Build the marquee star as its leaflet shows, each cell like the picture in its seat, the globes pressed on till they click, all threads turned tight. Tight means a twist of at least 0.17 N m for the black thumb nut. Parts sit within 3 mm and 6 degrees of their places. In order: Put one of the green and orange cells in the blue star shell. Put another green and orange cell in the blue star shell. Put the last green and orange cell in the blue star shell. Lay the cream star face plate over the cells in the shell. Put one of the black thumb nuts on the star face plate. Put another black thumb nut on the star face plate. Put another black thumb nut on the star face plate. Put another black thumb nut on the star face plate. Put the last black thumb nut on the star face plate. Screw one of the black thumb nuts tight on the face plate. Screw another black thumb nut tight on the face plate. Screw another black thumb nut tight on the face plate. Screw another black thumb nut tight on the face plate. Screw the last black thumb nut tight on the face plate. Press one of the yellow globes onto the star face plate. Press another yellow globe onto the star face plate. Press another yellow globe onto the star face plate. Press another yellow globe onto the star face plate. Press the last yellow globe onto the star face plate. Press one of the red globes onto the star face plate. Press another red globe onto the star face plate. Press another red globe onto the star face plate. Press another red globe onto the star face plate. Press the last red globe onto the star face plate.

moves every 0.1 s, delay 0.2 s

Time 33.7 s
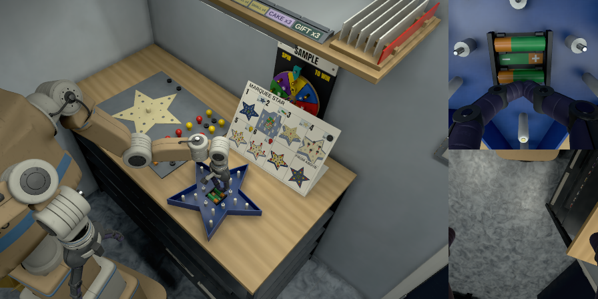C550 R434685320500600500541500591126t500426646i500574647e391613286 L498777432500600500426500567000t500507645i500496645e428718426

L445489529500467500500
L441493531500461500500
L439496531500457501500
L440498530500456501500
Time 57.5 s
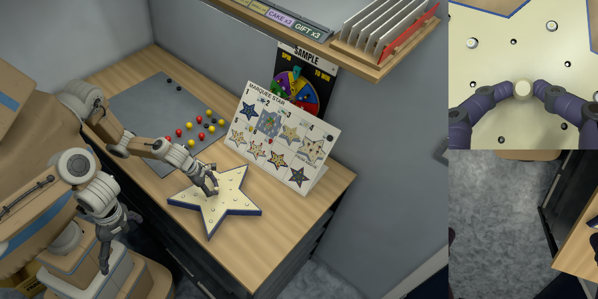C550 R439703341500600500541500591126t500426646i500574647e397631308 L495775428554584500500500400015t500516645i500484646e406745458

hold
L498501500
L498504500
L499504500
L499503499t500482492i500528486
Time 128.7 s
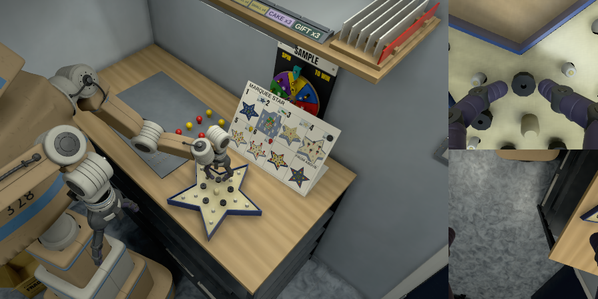C550 R439688341500600500541500591126t500426646i500574647e396616308 L498776442500600500598500479029t500523646i500477647e436720445

L499504499t500496501i500506500
L498503499
L498501500t500496500i500506499
Lt500499499i500502499
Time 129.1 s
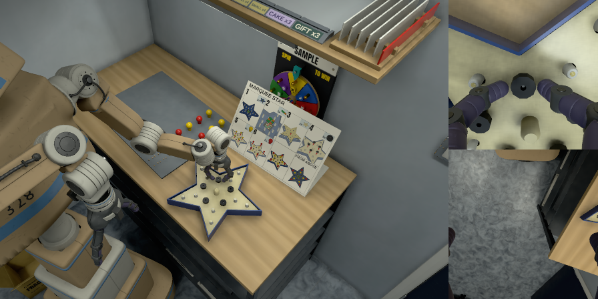C550 R439689341500600500541500591126t500426646i500574647e396616308 L498778442500600500598500478023t500520647i500481647e436720443

L498499500500504500500t500495498i500508497
L498500500500525500500t500490496i500513495
L498500499500548500500t500488496i500517494
L498499499500561500500i500516494
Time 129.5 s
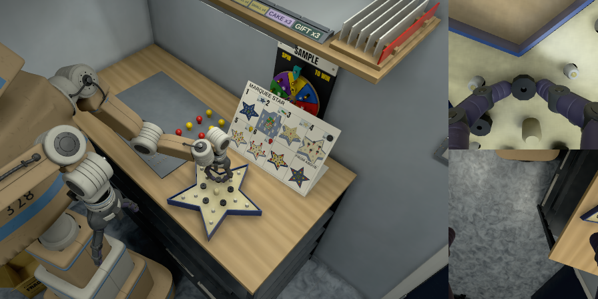C550 R439689341500600500541500591126t500426646i500574647e397616308 L498778442500600500590500457020t500519646i500482646e435721443

L499499500500563500500
L499499500500564500500
L499499500500564499500
L499499499500562499500
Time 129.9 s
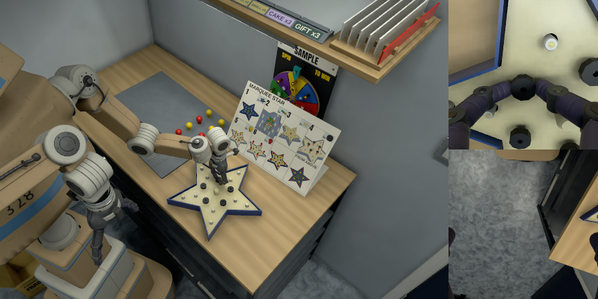C550 R439688341500600500541500591126t500426646i500574647e397616308 L498778442499600500534501406020t500518645i500482646e432723444

L499499499500563500500
L499499499500563500500
L498499499499563500500
L498499499500563500500
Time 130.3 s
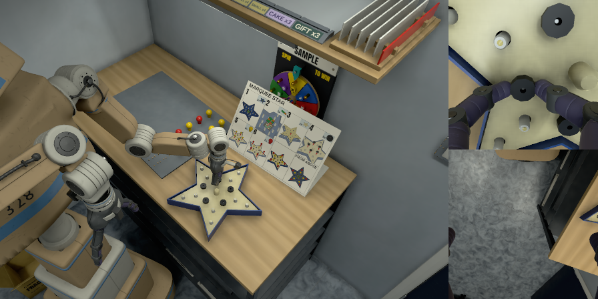C550 R439688341500600500541500591126t500426646i500574647e397616308 L498778442500600501449501414019t500518645i500482646e430724443

L498499499500563500500
L498499499500563500500
L498499499500563500500
L498499500500563500500
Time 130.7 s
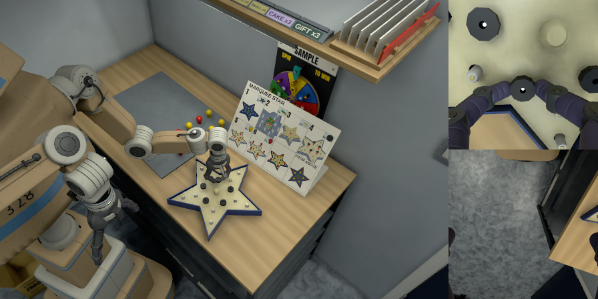C550 R439689341500600500541500591126t500426646i500574647e397616308 L498778442501600500401501485019t500518645i500482646e429724442

L498499500500563501500
L499499499500563501500
L499499499500562500500
L498499499500562500500
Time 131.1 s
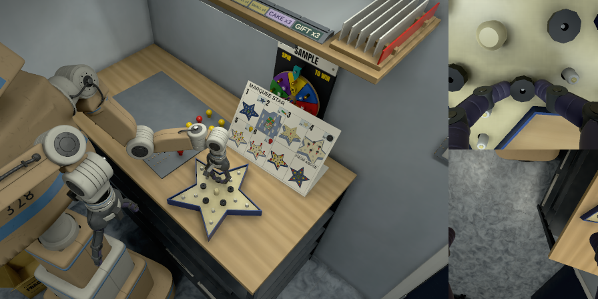C550 R439688341500600500541500591126t500426646i500574647e397616308 L498778442500600500435500576019t500518645i500483646e431723442

L498499499500563500500e514492504
L499499499500564500500
L499499499500563500500
L498499499500563500500
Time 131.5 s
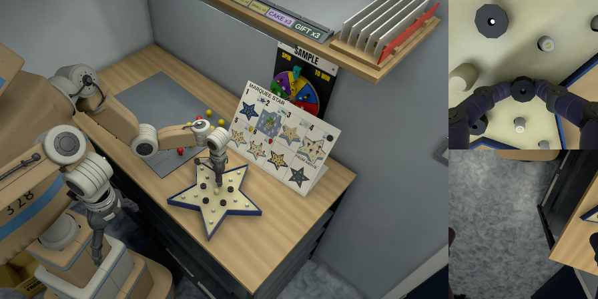C550 R439688341500600500541500591126t500426646i500574647e397616308 L498778442500600500506500600019t500518645i500483646e435721442

L498499499500558500500t500492497i500511496e508494506
L499499499500538501500t500497499i500504499
L498498499t500501500i500499500
L498496499500498500500t500503500i500497500
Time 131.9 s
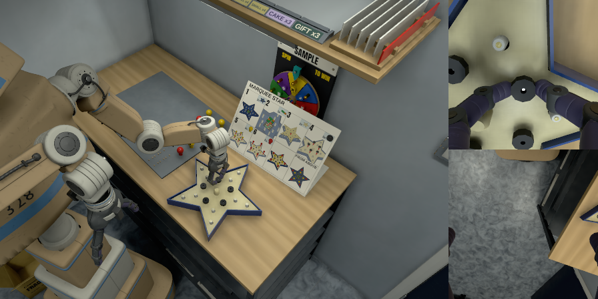C550 R439688341500600500541500591126t500426646i500574647e397616308 L498778442500600500574500568019t500519646i500483646e438718444

L498493500500487500500i500497500
L498490500500468500500
L499489500500450500500
L498492499500441500500i500499500
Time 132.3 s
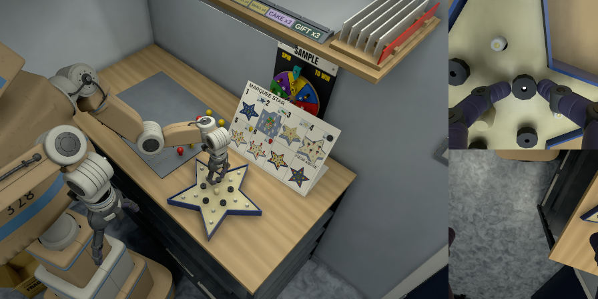C550 R439689341500600500541500591126t500426646i500574647e397616307 L498776442500600500552500585025t500521646i500480646e438719442

L498495499500438499500t500501500
L498498499500438499500i500499500
L499498500500438500500
L499498500500439500500
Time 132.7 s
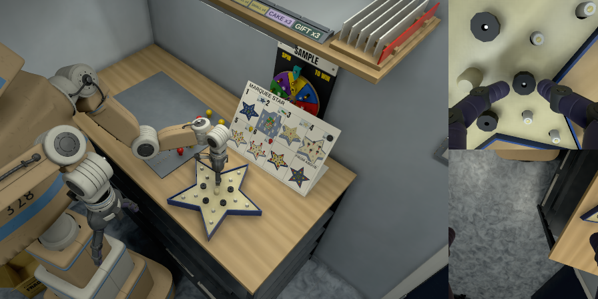C550 R439688341500600500541500591126t500426646i500574647e397616308 L497775441500600500468500595027t500522646i500479646e433722440

L499498500500439500500
L498498500501439500500i500499500
L498498500500438500500
L498498500500439499500
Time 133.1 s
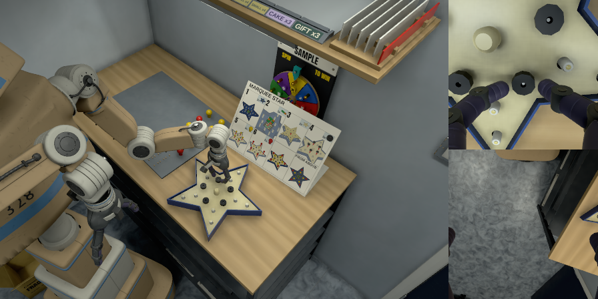C550 R439688341500600500541500591126t500426646i500574647e397616308 L498775442500600500411500545028t500522646i500478646e431723441

L499499499500439499500
L499499499500439500500
L499498499500438500500
L498498500500439500500
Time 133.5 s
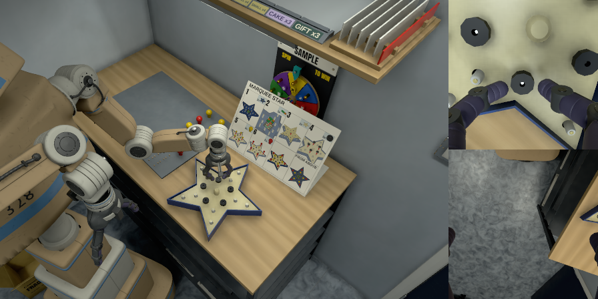C550 R439688341500600500541500591126t500426646i500574647e397616308 L498775441500600500408500461028t500522646i500478646e430724442

L498498500500439500500
L498498500500439500500
L499498499501439500500
L499498499501438500500
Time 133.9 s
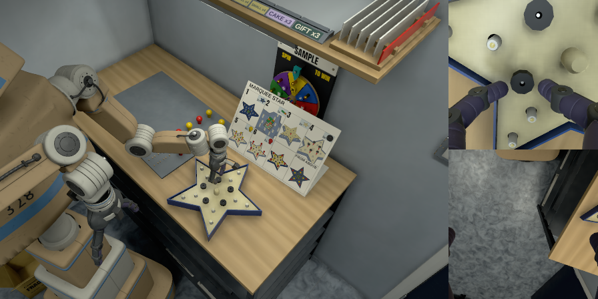C550 R439688341500600500541500591126t500426646i500574647e397616308 L497775442500600500481500402028t500522646i500478646e430723444

L499498499500438500500
L498498500500439499500
L498498500500438500500
L498500500500439500500
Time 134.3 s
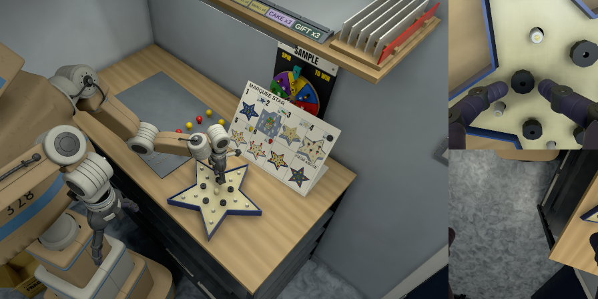C550 R439689341500600500541500591126t500426646i500574647e397616308 L498775442500600500563500422028t500522646i500478646e433722445

L499501499500442500500
L499501499501463500500
L499499499500485500500
L498498500
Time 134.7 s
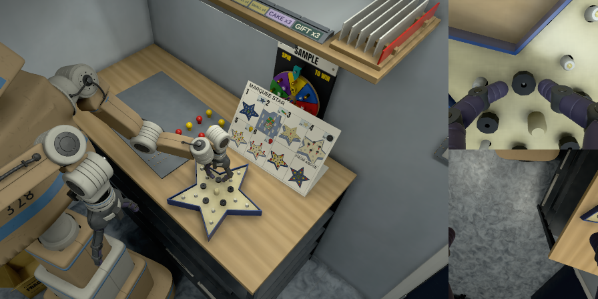C550 R439689341500600500541500591126t500426646i500574647e397616308 L498776442500600500597500477028t500522646i500478646e436720444

L498498500500500500500
hold
hold
L498501499
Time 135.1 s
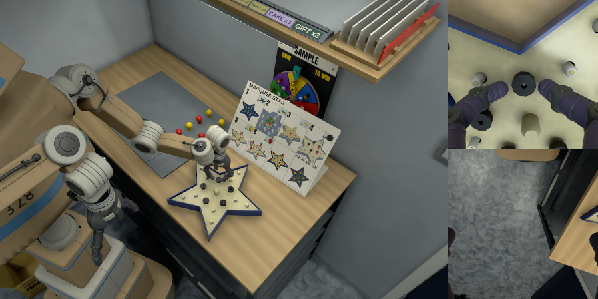C550 R439688341500600500541500591126t500426646i500574647e397616308 L498776442500600500598500478028t500522646i500478646e436720444

L498503499t500496500i500504500
L498503499
L499501500
Li500504500
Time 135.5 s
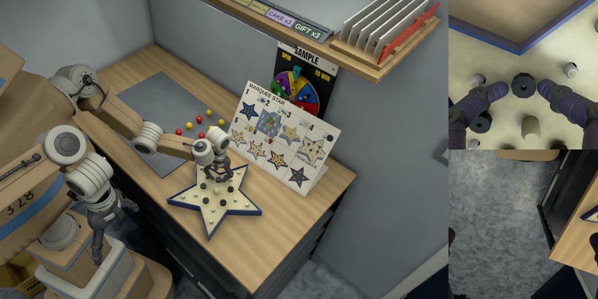C550 R439688341500600500541500591126t500426646i500574647e397616308 L498778442500600500598500478022t500519646i500481646e436720443

L498499500500504500500t500501500i500504500
L498499500500523500500t500499500i500502500
L498500499500544500500t500494498i500507497
L499499499500557500500t500489497i500513495
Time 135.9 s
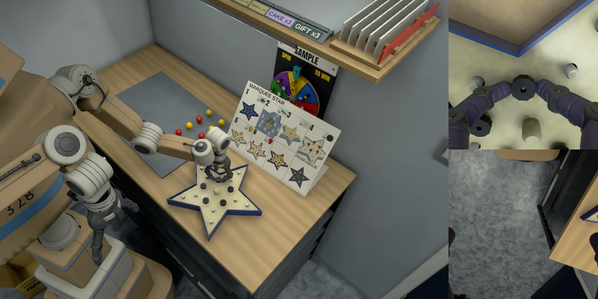C550 R439688341500600500541500591126t500426646i500574647e397616308 L498778442500600500591500458021t500520646i500482646e436720443

L499500500500559499500t500489496i500514494
L498499500500559499500i500515494
L498499500500558500500
L499499500500559500500t500490497
